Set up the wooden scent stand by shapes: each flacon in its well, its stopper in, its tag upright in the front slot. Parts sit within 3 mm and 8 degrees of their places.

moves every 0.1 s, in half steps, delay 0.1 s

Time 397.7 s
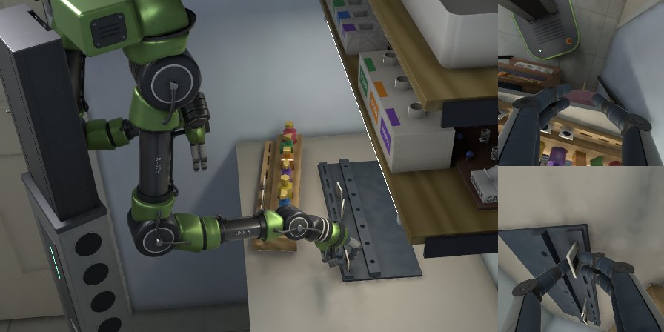C536 R544815582529591528404529504012t500477646i512506646m488506645e434743538 L447791665500600500480500598031t500525646i512477647m488476647e366742633

hold
hold
Rt500507500i500494497m500494497
hold
Rm500495497
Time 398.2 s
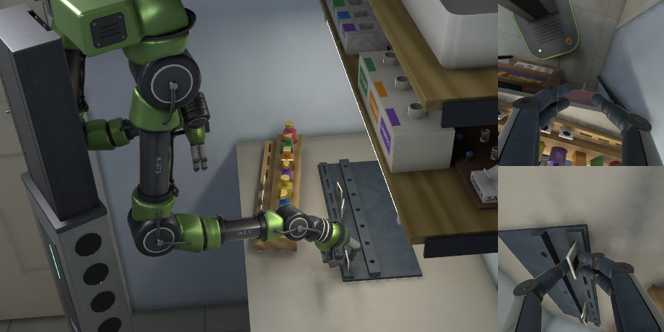C536 R544815582529591528404529504006t500480646i512504644m488504644e435744538 L447791665500600500480500598031t500525646i512477647m488476647e366742633

R498500499i500496497m500496497
Rt500503499m500496497
Rt500505499i500496497m500495497
Rt500506498i500495496m500494496
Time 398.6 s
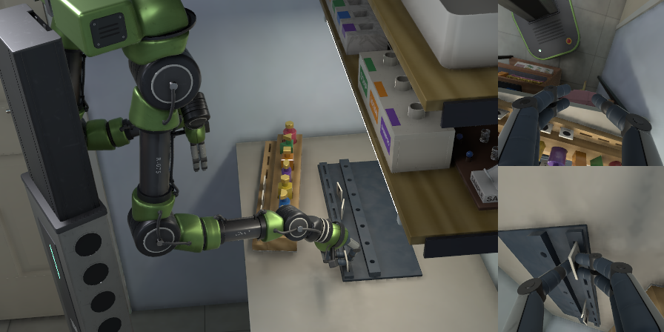C536 R544816582529591528404529504001t500483646i512500642m488501642e435744538 L447791665500600500480500598031t500525646i512477647m488476647e366742633

Rt500507498i500494496m500493496
Rt500508498i500494496m500492496
Rt500509497i500493495m500492495
hold
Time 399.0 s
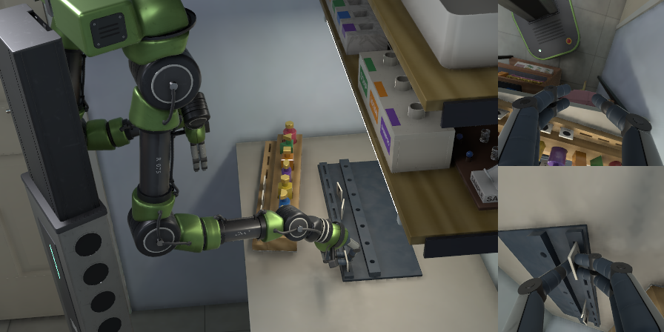C536 R544816582529591528404529504000t500483646i512499641m488500641e435744538 L447791665500600500480500598031t500525646i512477647m488476647e366742633

hold
R498482499
R496466501
R485446514498502499500
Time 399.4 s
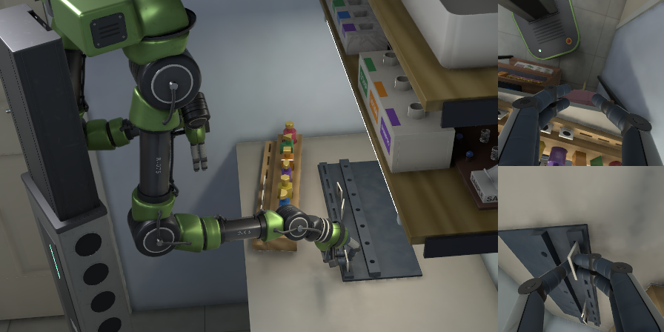C536 R544814582529591528404529504000t500483646i512499640m488499641e435744538 L447791665500600500480500598031t500525646i512477647m488476647e366742633

R468436531
R448432556496504499500t500502499i500496496m500497497
R431432573496506499500t500503499i500495496
R421436584496506499500t500504498i500493495m500496496
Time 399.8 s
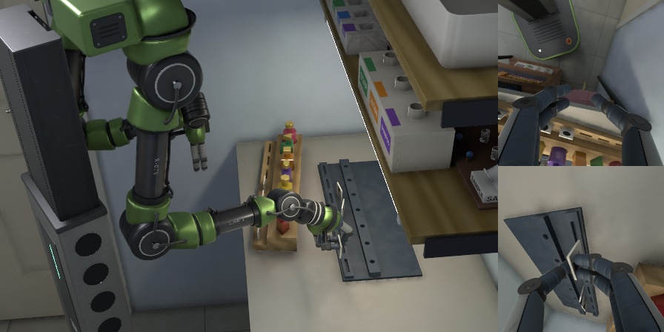C536 R539804588530592526405530505000t500482646i512498639m488499640e432743535 L447791665500600500480500598031t500525646i512477647m488476647e366742633

R415440589496506501500t500507498i500492495m500494496
R414442590496508501500t500509497m500493495
R414444592496508501500t500511497m500492495
R412446592496508501500
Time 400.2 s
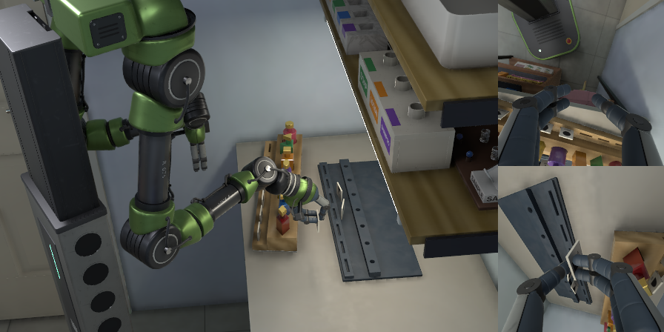C536 R525794603532592522405531508000t500482646i512497638m488498638e435742527 L447791665500600500480500598031t500525646i512477647m488476647e366742633

R408448590496508501500
R402452584493506502500t500503499i500498499m500498499
R396458575493506502500t500505498i500497499m500497498
R395472556495506502500t500507497i500496498m500495497
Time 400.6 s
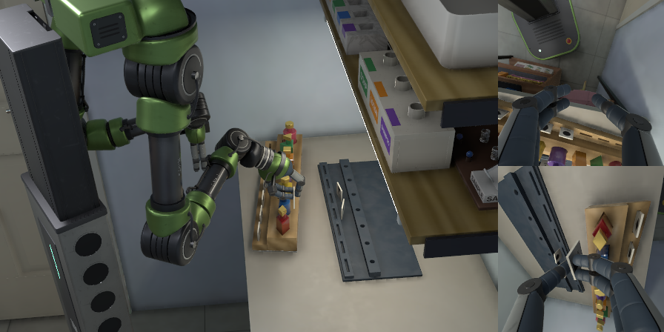C536 R510785617534593517406532511000t500482646i512497638m488498638e445744528 L447791665500600500480500598031t500525646i512477647m488476647e366742633

R397490537495506502500t500509496i500494497m500494496
R412520519495504502500t500511496m500493496
R430546511495504502500t500512496i500493497
R454566505
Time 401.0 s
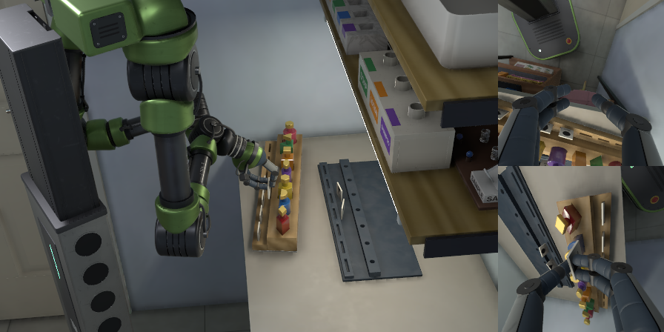C536 R494784624534593514406533513000t500482646i512497638m488497638e450745533 L447791665500600500480500598031t500525646i512477647m488476647e366742633

R473568503497502501500
R487558500497502501500
R494540500
R496522499
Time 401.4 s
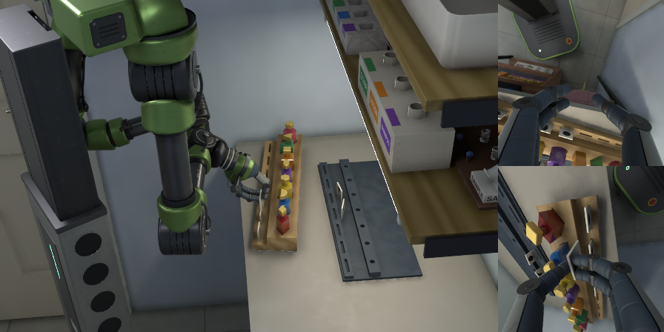C536 R490795624534593511407533514000t500482646i512497639m488497638e451745535 L447791665500600500480500598031t500525646i512477647m488476647e366742633

R498510499
hold
hold
hold
L507500487500506500500
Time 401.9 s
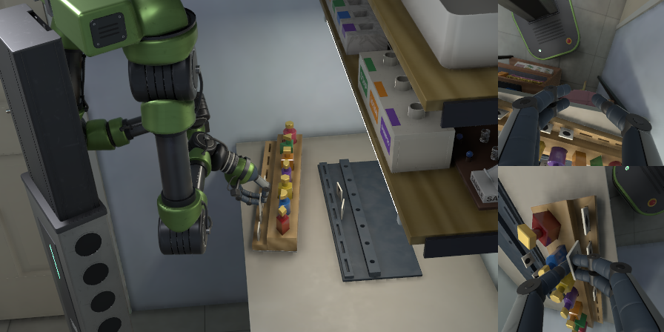C536 R490797624534593511406532514000t500482646i512497639m488497638e451745535 L447791665500600500480500598031t500525646i512477647m488476647e366742633

L515500476500512500500
L524500462500524500500
L532500452500532500500
L534500446500540500500
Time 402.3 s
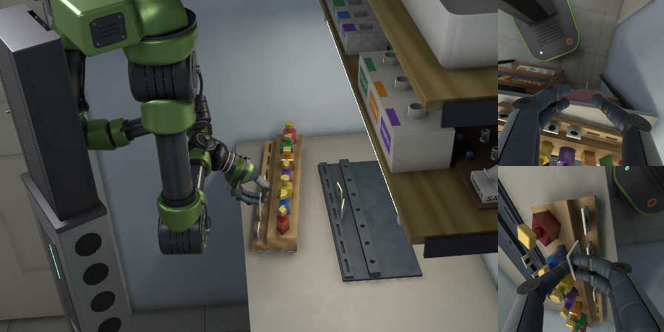C536 R490797624534593511406532514000t500482646i512497639m488497638e451745535 L450791661500600500488500599031t500525646i512477647m488476647e366742634

L533498448500540500500
L525498460500530500500
L514498478500518500500
hold
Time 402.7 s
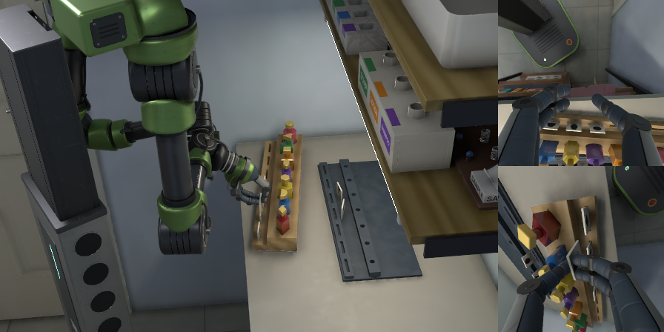C536 R490797624534593511406532514000t500482646i512497639m488497638e451745535 L455791653500600500509500600031t500525646i512477647m488476647e368742638

hold
hold
L487504500499504497500
L474508501501510496500
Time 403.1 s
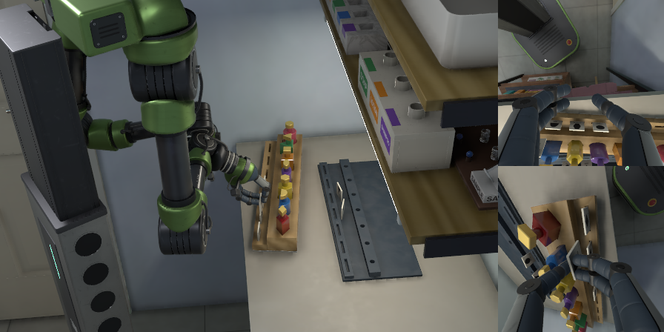C536 R490797624534593511406532514000t500482646i512497639m488497638e451745535 L455791653500600500511500599031t500525646i512477647m488476647e368742638

L449514505501520496500
L428520506501528496500
L404526508501534496500
L389530507501536498500
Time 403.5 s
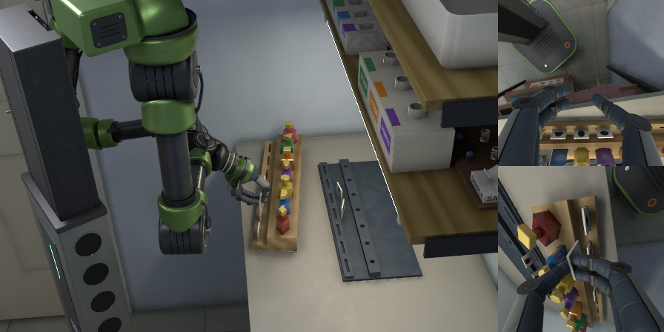C536 R490797624534593511406532514000t500482646i512497639m488497638e451745535 L447794654502600501523499597031t500525646i512477647m488476647e358739638

L386530504500534500500
L391528501499528502500
L407524499499520502500
L424520498499514502500
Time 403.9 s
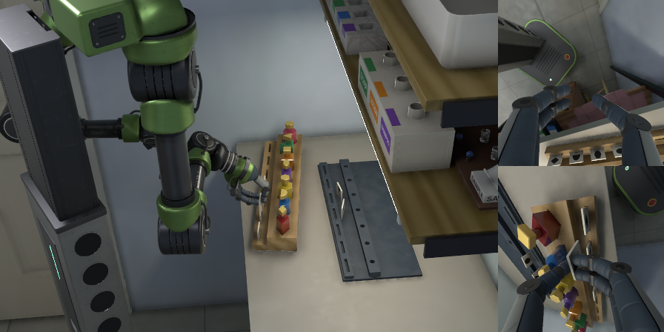C536 R489797624534593511406532514000t500482646i512497639m488497638e451745535 L428799655502600500541499591031t500525646i512477647m488476647e338729635

L448514498499508502500
L464510500
L481506500
L490502499
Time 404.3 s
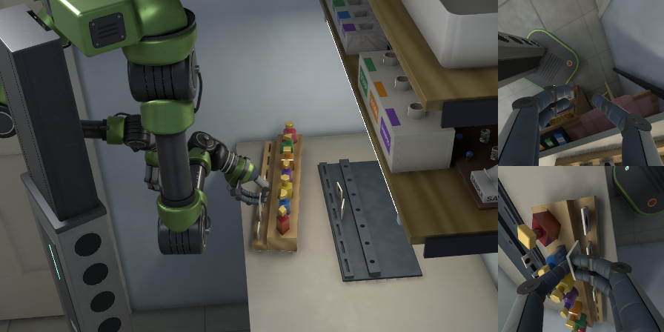C536 R489797624534593511406532514000t500482646i512497639m488497638e451745535 L419801655501600500545500589031t500525646i512477647m488476647e329722631

hold
hold
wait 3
L503500499
hold
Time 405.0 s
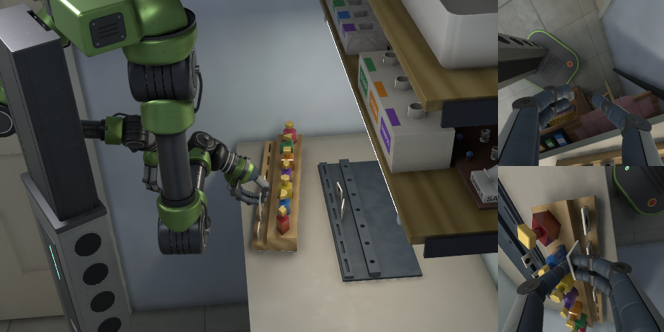C536 R489797624534593511406532514000t500482646i512497639m488497638e451745535 L419801655501600500545500589031t500525646i512477647m488476647e328721631

hold
hold
B500501500
B504507500
L500500500 B511518500
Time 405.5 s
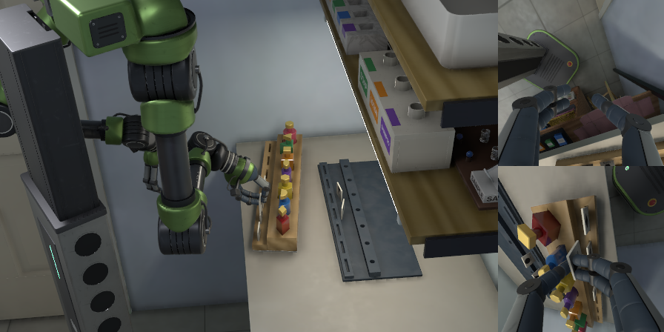C536 R489797624534593511406532514000t500482646i512497639m488497638e451745535 L419801655501600500545500589031t500525646i512477647m488476647e328721631

B519532500
B526543500
B530550500
B531552500
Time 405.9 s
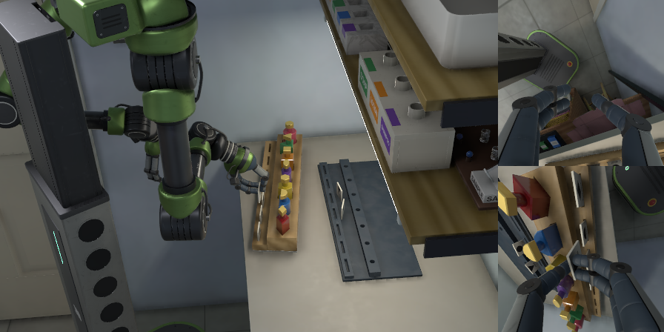C536 R489797640534593512406532515000t500482646i512497639m488497638e451745549 L418801671501600500545499589031t500525646i512477647m488476647e328721644

B530550500
L500498494500502500500 B526543500
B520533500
B511520500
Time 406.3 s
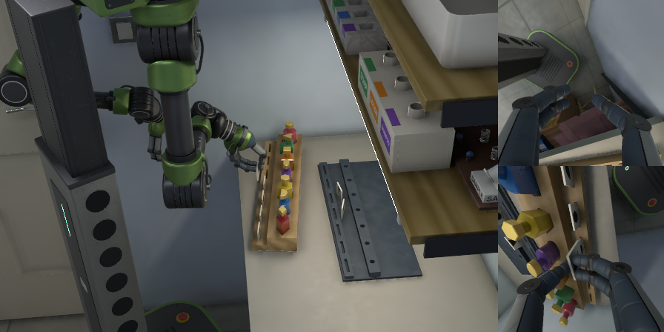C536 R488797665534593510406532514000t500482646i512497639m488497638e450745573 L417802696501600499545501589031t500525646i512477647m488476647e327721669

hold
hold
hold
hold
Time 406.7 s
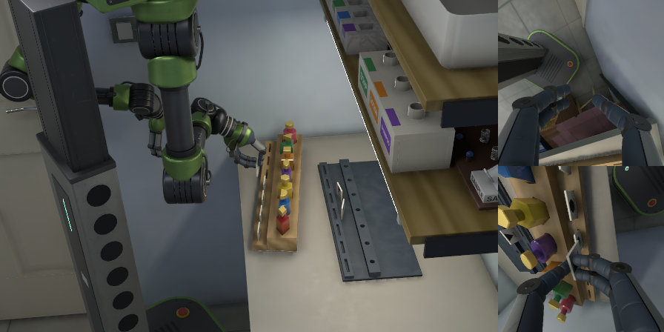C536 R487797667534593511406532514000t500482646i512497639m488497638e449745578 L417801698501600500546500589031t500525646i512477647m488476647e326721675

hold
L500502506
hold
hold
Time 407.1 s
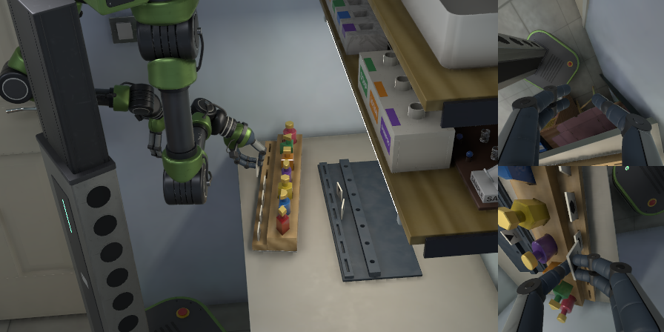C536 R488797668534593511406532514000t500482646i512497639m488497638e449745578 L417802698501600499545500589031t500525646i512477647m488476647e327721674

hold
hold
hold
hold
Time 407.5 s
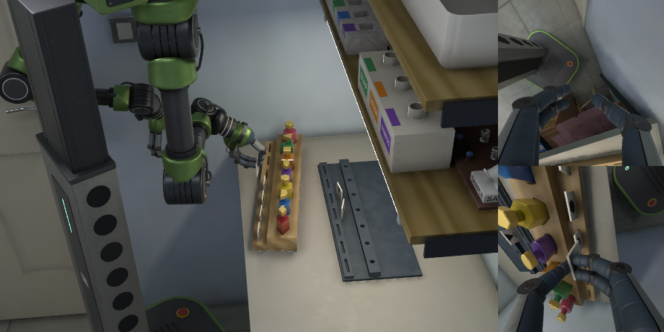C536 R487797668534593511406532514000t500482646i512497639m488497638e449745579 L417801698501600500545500589031t500525646i512477647m488476647e327721674

R500486500
R500472500
R504466508
R508474518
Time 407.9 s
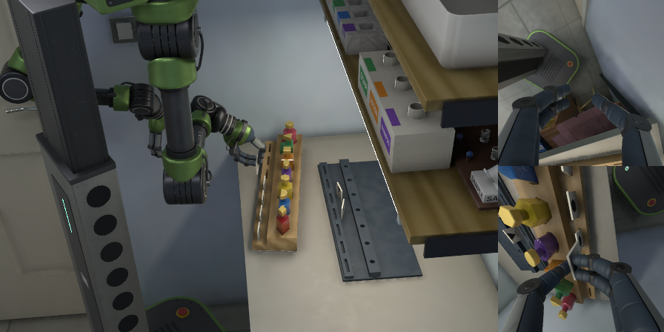C536 R487794668534593511406532514000t500482646i512497639m488497638e449745578 L417802698501600499545500589031t500525646i512477647m488476647e327721674

R514498537498500499500
R521524554
R524550568496500501500
R527564573
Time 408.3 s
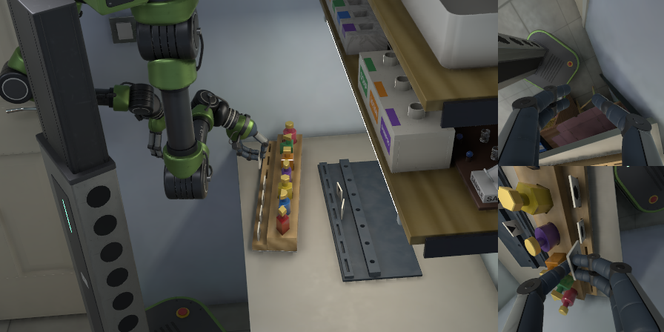C536 R490795674534593510407533514000t500482646i512497639m488497638e449745584 L417801698501600500545500589031t500525646i512477647m488476647e327721674

R525568562497500501500
R519562547
R510550527
R504536512500500500500
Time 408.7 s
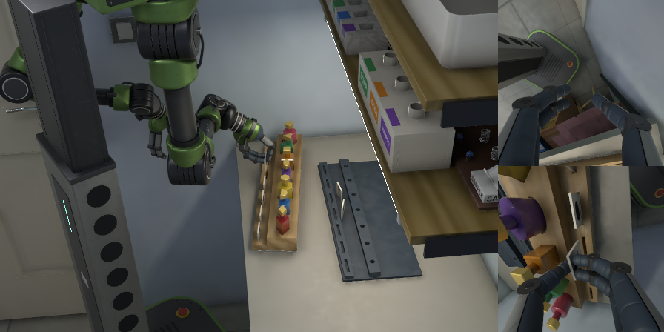C536 R494806685534594508406532514000t500482646i512497639m488497638e450745597 L417802698501600499545500589031t500525646i512477647m488476647e327721674

R502522501
hold
hold
hold
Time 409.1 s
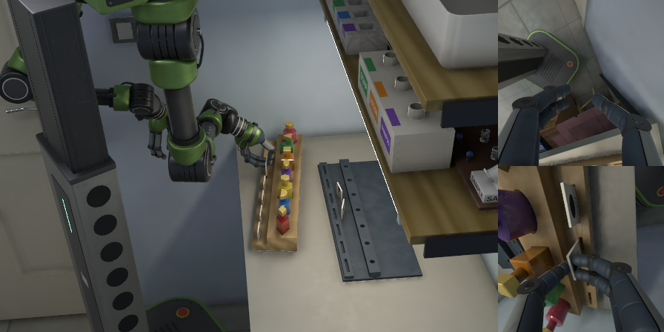C536 R494810685534594508406532513000t500482646i512497639m488497638e451745600 L417802698501600499545500589031t500525646i512477647m488476647e327721674

hold
R499500497499500502500
R499502497
R499506497
R498510499499498502500
R499510502
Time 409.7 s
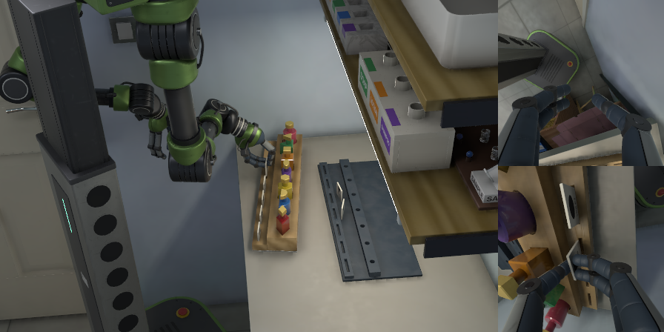C536 R494810685533594508406532513000t500482646i512497639m488497638e451745600 L417802698501600499545500589031t500525646i512477647m488476647e327721674

R501508504
R502508501507500498500
R499508496513500498500
R499510491518500498500
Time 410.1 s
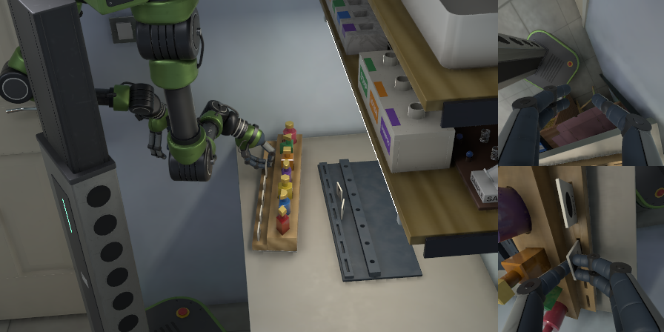C536 R494812686532594508406531513000t500482646i512497639m488497638e451744601 L417802698501600499545500589031t500525646i512477647m488476647e327721674

R499510491520500499500
R499512491515500499500
R500512494
R501508498
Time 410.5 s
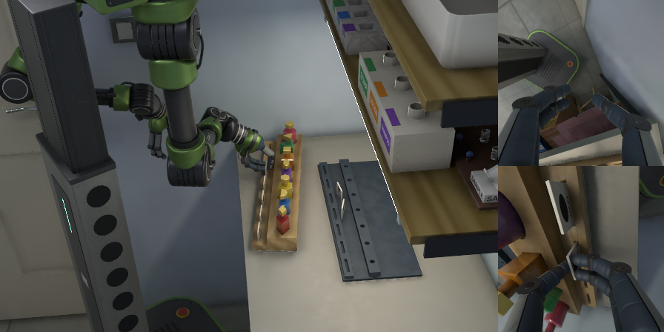C536 R494814685533593518406531516000t500482646i512497639m488497638e450745595 L417801698501600499545500589031t500525646i512477647m488476647e327721674

hold
hold
hold
Rt500497500i500503503m500503503
Rt500493500i500507504m500507504
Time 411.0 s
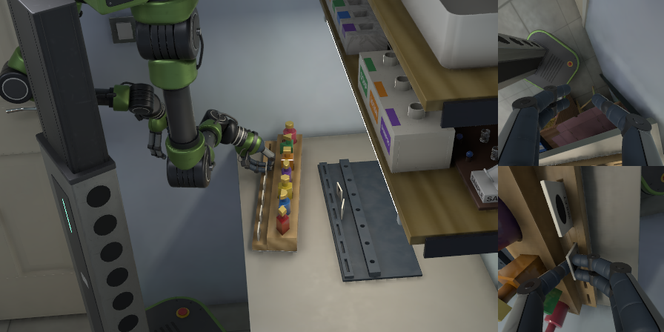C536 R494815685533592519406531516000t500482646i512497639m488497638e450745595 L417802698501600499545500589031t500525646i512477647m488476647e327721674

Rt500494499i500508504m500508504
Rt500494499i500509504m500508504
Rt500499500i500504503m500503503
Rt500502500i500501502
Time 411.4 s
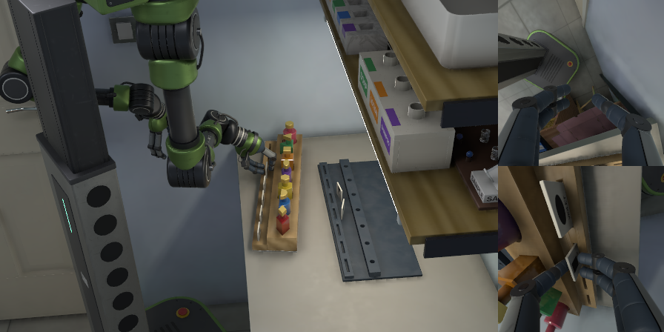C536 R494815685533592519406530516013t500475645i512505643m488505643e450745595 L417802698501600499545500589031t500525646i512477647m488476647e327721674

Rt500504501i500500502m500500502
Rt500503500i500500501
Rt500501500
hold
Rt500499500
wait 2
R501496498
R501490498
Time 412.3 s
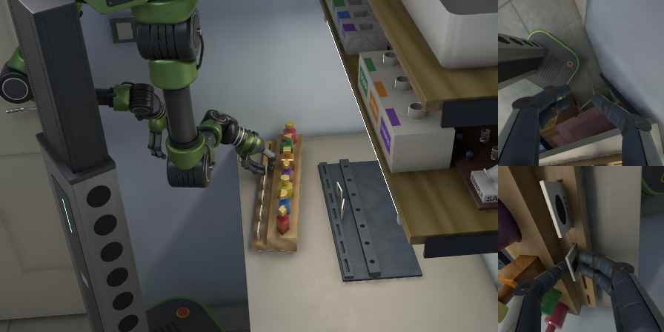C536 R494815685533592519406530516011t500478646i512506646m488506645e450745595 L417802698501600499545500589031t500525646i512477647m488476647e327721674

R501476498
R501460498
R501436496498498499500
R504416495496496501500
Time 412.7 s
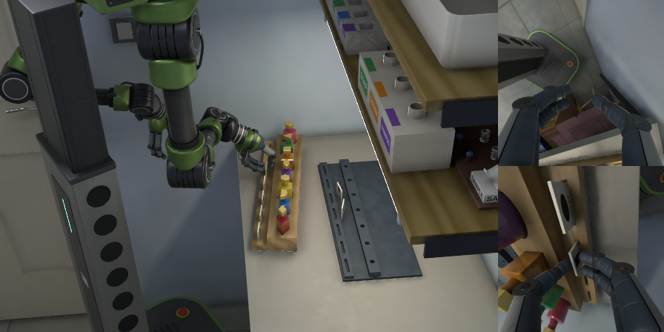C536 R494812685533592519406530516011t500478646i512506646m488506645e450745594 L417802698501600499545500589031t500525646i512477647m488476647e327721674

R512404491494494500500
R524406485494492500500
R542418477494492500500
R561436467492490499500
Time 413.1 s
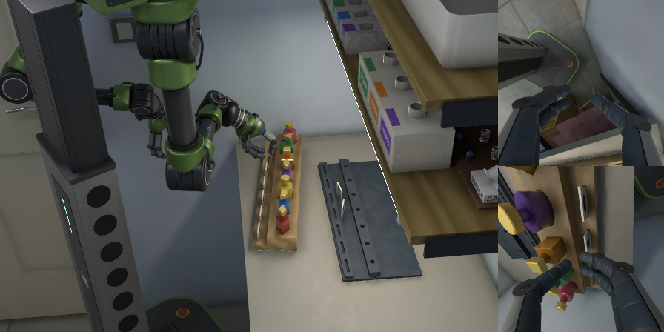C536 R496797684533593518406531512011t500478646i512506646m488506645e450745591 L417802698501600499545500589031t500525646i512477647m488476647e327721674

R579458456492490499500
R597478450490488499500
R608496441488486498500
R616506437488486498500
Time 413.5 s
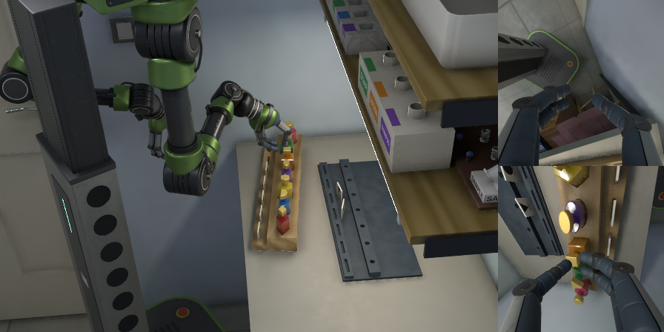C536 R508789678531594515405531505011t500478646i512506646m488506645e449745588 L417802698501600499545500589031t500525646i512477647m488476647e327721674

R618514436488484498500
R620518437488486498500
R618526438488486498500
R613534441488486498500
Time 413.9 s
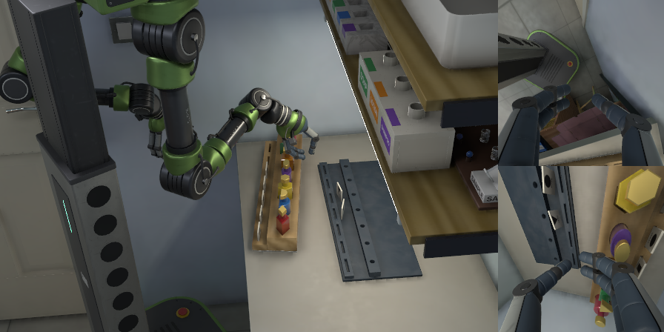C536 R527790667530595511405531494011t500478646i512506646m488506645e449745587 L417801698501600499545500589031t500525646i512477647m488476647e327721674

R595548447491488497500
R577560457492490497500
R551566471494492498500
R529566483494494498500
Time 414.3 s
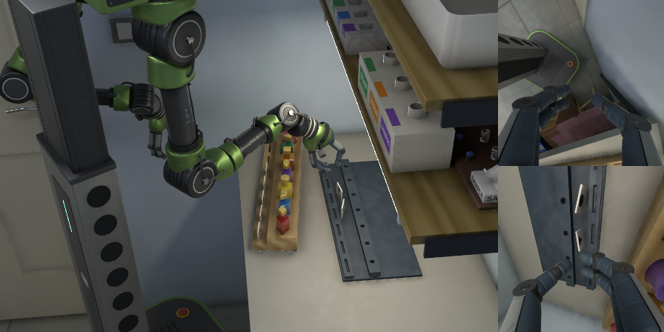C536 R544798658530595507406531486011t500478646i512506646m488506645e451745590 L417801698501600499545500589031t500525646i512477647m488476647e327721674

R513556492
R505540498498498499500
R501522498
hold
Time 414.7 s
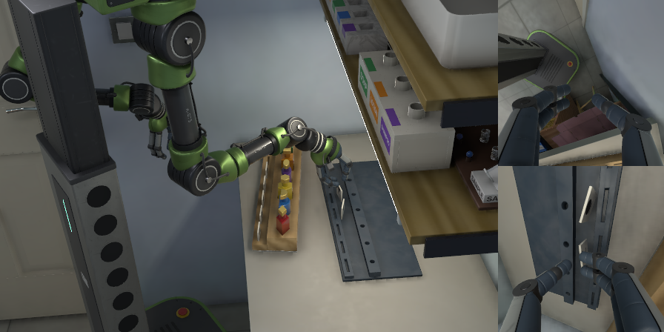C536 R548808656530595506407531482011t500478646i512506646m488506645e453745592 L417801698501600499545500589031t500525646i512477647m488476647e327721674

hold
hold
R496514501
R493530502500502500500
